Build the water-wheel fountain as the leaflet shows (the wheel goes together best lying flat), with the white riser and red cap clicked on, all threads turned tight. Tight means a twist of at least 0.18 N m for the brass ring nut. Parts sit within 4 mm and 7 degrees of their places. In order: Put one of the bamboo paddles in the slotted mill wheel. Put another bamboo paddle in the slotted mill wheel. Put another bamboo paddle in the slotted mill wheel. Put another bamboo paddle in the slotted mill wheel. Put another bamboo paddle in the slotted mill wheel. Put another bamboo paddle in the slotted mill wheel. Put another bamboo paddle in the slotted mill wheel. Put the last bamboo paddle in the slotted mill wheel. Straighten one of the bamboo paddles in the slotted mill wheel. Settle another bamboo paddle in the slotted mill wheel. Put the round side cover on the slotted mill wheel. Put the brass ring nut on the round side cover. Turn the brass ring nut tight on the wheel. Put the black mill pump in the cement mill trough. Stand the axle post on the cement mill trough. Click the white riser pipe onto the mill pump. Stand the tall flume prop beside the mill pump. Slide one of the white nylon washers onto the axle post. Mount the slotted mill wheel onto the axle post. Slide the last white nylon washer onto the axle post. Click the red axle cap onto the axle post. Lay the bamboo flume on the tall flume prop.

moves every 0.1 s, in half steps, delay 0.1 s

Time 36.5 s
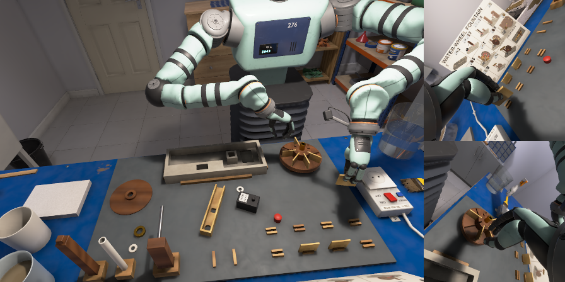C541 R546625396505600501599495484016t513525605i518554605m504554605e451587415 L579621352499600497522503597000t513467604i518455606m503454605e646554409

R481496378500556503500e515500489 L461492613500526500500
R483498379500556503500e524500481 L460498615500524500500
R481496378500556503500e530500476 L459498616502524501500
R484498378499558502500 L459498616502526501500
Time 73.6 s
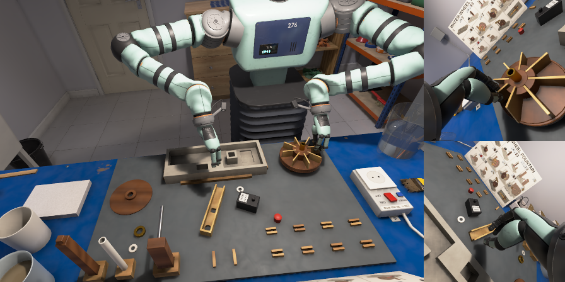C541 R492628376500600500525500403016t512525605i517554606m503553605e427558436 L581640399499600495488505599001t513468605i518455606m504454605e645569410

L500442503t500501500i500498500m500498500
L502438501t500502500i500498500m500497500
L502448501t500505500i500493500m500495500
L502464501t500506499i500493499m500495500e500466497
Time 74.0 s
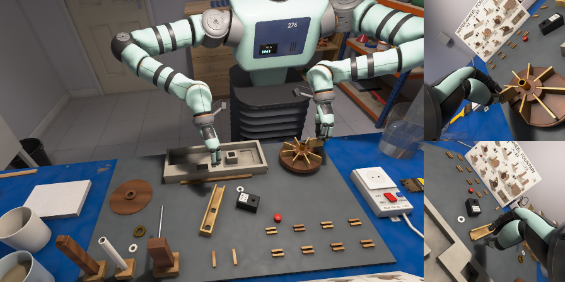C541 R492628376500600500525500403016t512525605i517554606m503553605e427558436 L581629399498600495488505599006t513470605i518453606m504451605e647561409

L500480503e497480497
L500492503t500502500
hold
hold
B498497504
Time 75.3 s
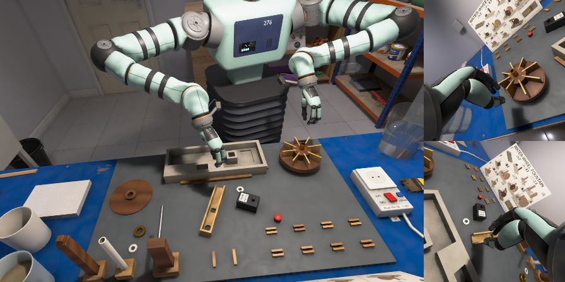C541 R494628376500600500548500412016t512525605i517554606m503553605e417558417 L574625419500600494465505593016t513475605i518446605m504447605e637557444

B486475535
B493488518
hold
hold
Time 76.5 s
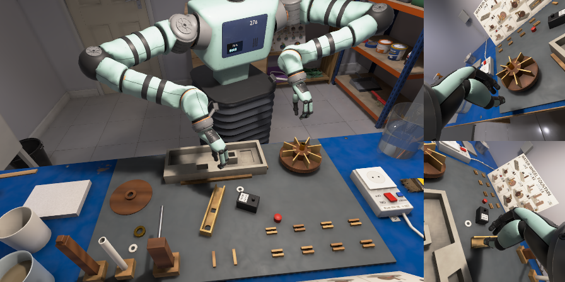C541 R496628374500600500557500418016t512525605i517554606m503553605e414558408 L571625426500600495455505589016t513475605i518446605m504447605e630557458

L507502498487494515500
L515508494479490529500
L522514489470486543500e559568592
L526516488465484549500e557590617
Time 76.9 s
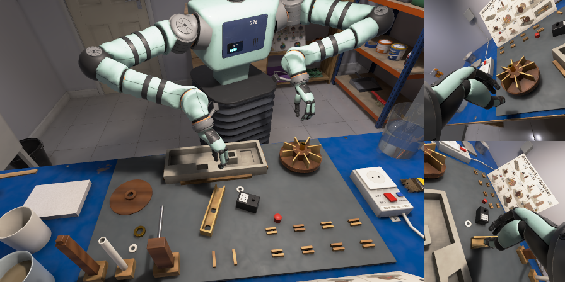C541 R496628374500600500557500418016t512525605i517554606m503553605e414558408 L572627424489598485450507586016t513475605i518446605m504447605e635561465

L527518486461484551500e542594625
L526518485458482551500e522592624
L524518483458482551500e504590620
L523520485461484551500e487590614
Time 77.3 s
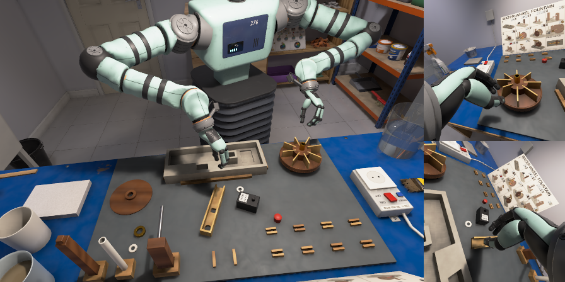C541 R496628374500600500557500418016t512525605i517554606m503553605e414558408 L577630420458580457437508577016t513475605i518446605m504447605e644581490

L521524487461484551500e469596607
L521532487463484545500e450600596
L516540490469486537500e433600585
L510542498482492522500e438578560
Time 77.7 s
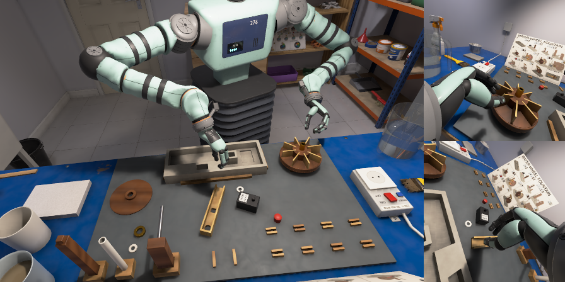C541 R496628374500600500557500418016t512525605i517554606m503553605e414558408 L581635415441546434426502567016t513475605i518446605m504447605e638600512

L504536501494496508500e454550537
L502520501e471528520
Le484516510
hold
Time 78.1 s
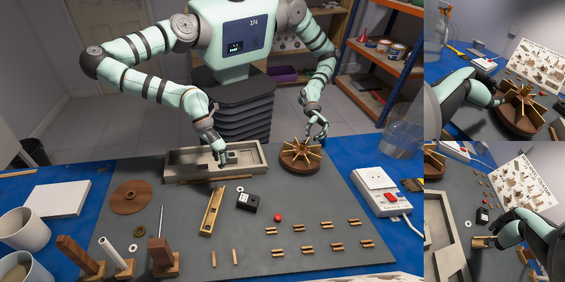C541 R496628374500600500557500418016t512525605i517554606m503553605e414558408 L582642414440535429424500565016t513475605i518446605m504447605e628612521

L499498502
hold
hold
hold
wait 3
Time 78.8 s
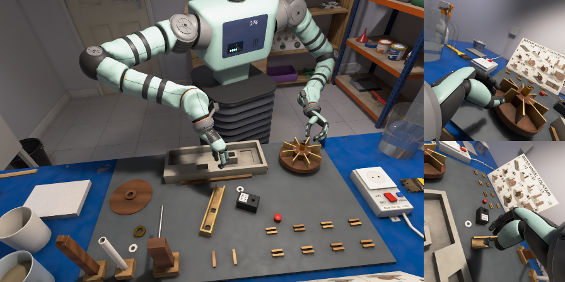C541 R496628374500600500557500418016t512525605i517554606m503553605e414558408 L582642414440535428423500564016t513475605i518446605m504447605e627613522

hold
L491502492e484514494
L483506483e472526490
L482508480e472526487
L486506483e477520487
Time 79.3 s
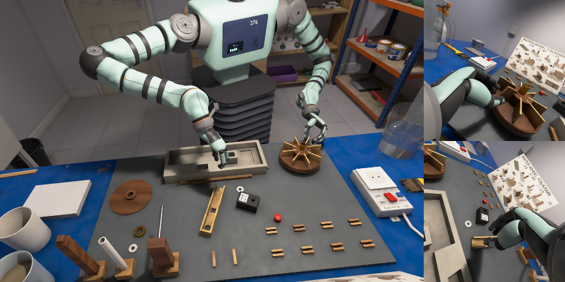C541 R496628374500600500557500418016t512525605i517554606m503553605e414558408 L580644412440535428424500564016t513475605i518446605m504447605e624616521

L492502491
hold
L499496502
hold
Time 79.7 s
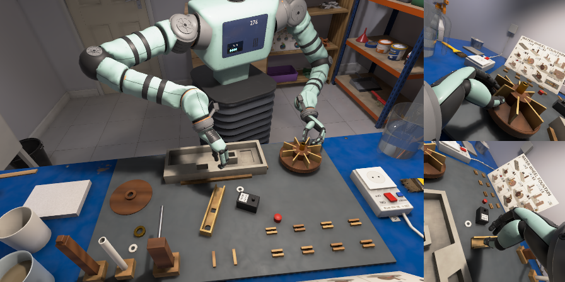C541 R496628374500600500557500418016t512525605i517554606m503553605e414558408 L578645409440535428423500564016t513475605i518446605m504447605e621618519

Lt500496500i500501501m500503500
Lt500494500i500503501m500505500
Lt500494500i500505500m500505500
L500498503t500494500i500507500m500505500
Lt500494500i500506500m500505500
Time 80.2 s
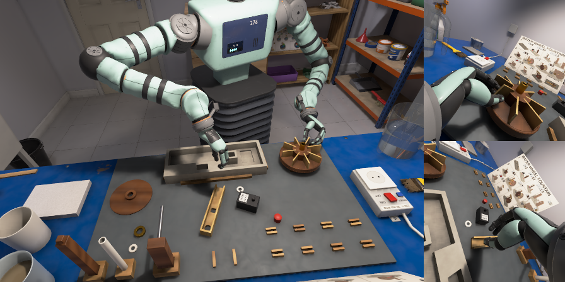C541 R496628374500600500557500418016t512525605i517554606m503553605e414558408 L578644409440535428423500564008t513470605i518449606m504451605e621619519

Lt500494500i500506500m500505500
Lt500497499i500503499m500501499
Lt501493497i499504498m500502498
Lt501489495i499506497m500503498
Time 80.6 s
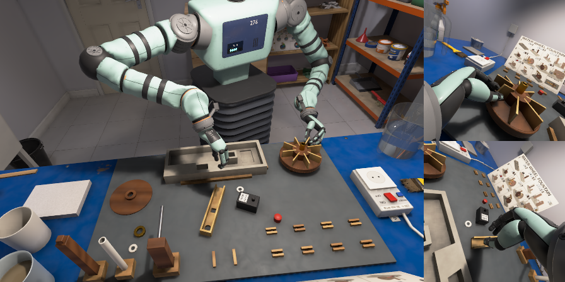C541 R496628374500600500557500418016t512525605i517554606m503553605e414558408 L578644410440535428423500564001t513467606i518454606m504454606e621618519

Lt501488495i499507497
Lm500504498
hold
L502498501498500499500e491506505
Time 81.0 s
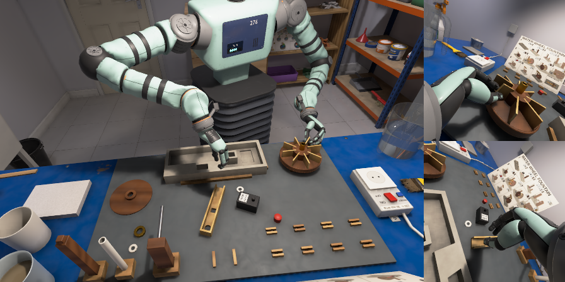C541 R496628374500600500557500418016t512525605i517554606m503553605e414558408 L578644409440535428423500564000t513466604i518454605m503454605e621619519

Le486508507
L502496504500498500500
L505492509e497502510
L510486513e500500516
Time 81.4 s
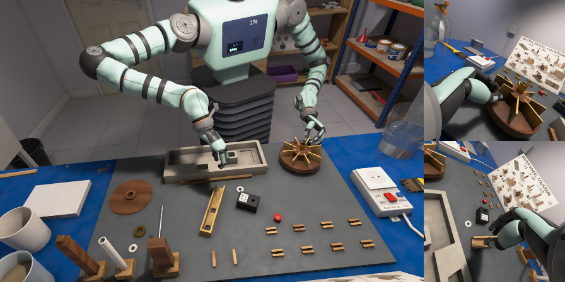C541 R496628374500600500557500418016t512525605i517554606m503553605e414558408 L578644410440535428423501564000t513466604i518454605m503454605e619620521

L511478515e502496520
L512472517e501496521
L508458512500500500500e507492514
L505448507505500497500e524482493
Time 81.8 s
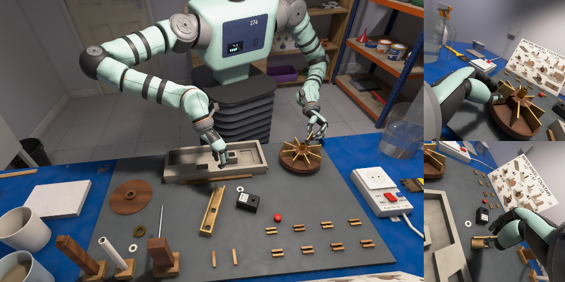C541 R496628374500600500557500418016t512525605i517554606m503553605e414558408 L581639413440536428423500564000t513466604i518454605m503454605e620619525

L500454500518498484500e542470462
L495470493534498471500
L492480491542498465500
L491484492545498462500
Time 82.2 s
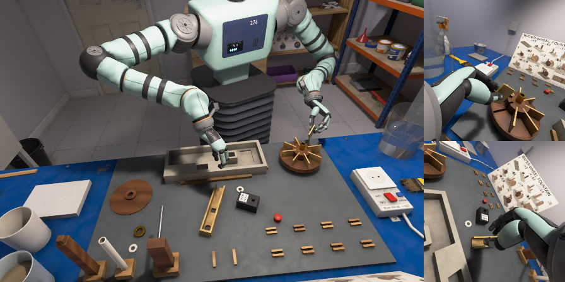C541 R496628374500600500557500418016t512525605i517554606m503553605e414558408 L581632412448556435422501563000t513466604i518454605m503454605e627614518

L489484491546498460500e485504402
L489484491546496460500e467510398
L490486490547496461500e446516399
L489486488547496461500e427522403
